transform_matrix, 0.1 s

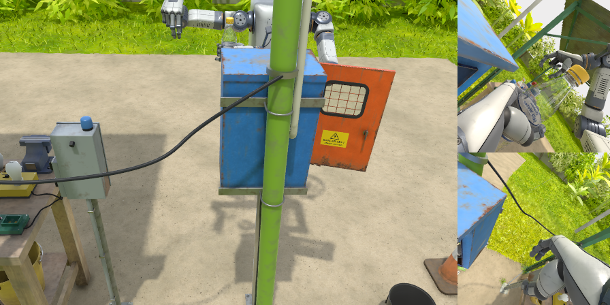R 337 -438 1574, 2 2 -100, 99 -13 2, 49, tips 15 15 124, 24 79 126, 6 79 125, -10 40 66, -21 39 59. L 241 -274 1490, -58 -82 3, -82 58 -4, 19, tips 17 -21 124, 21 -60 123, 4 -50 125, -12 -57 121, -27 -90 109. Camera 1777 -324 2029, -82 5 -57, 4 100 3
right matrix: 0.126 0.992 0.019 0.337 0.992 -0.126 0.022 -0.438 0.024 0.016 -1.000 1.574; gripper: 0.049; thumb: 0.015 0.015 0.124; index: 0.024 0.079 0.126; middle: 0.006 0.079 0.125; ring: -0.010 0.040 0.066; little: -0.021 0.039 0.059
left matrix: -0.009 -0.817 -0.576 0.241 0.049 0.575 -0.816 -0.274 0.999 -0.036 0.035 1.490; gripper: 0.019; thumb: 0.017 -0.021 0.124; index: 0.021 -0.060 0.123; middle: 0.004 -0.050 0.125; ring: -0.012 -0.057 0.121; little: -0.027 -0.090 0.109

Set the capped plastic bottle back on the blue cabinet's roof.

right matrix: 0.004 1.000 0.022 0.338 1.000 -0.004 0.017 -0.452 0.017 0.021 -1.000 1.572; ring: -0.010 0.040 0.065; little: -0.021 0.040 0.059
left matrix: 0.002 -0.827 -0.562 0.236 0.047 0.561 -0.826 -0.252 0.999 -0.025 0.040 1.537; gripper: 0.004; thumb: 0.011 -0.035 0.121; index: 0.021 -0.058 0.123; middle: 0.005 -0.046 0.123; ring: -0.012 -0.057 0.120; little: -0.025 -0.089 0.109
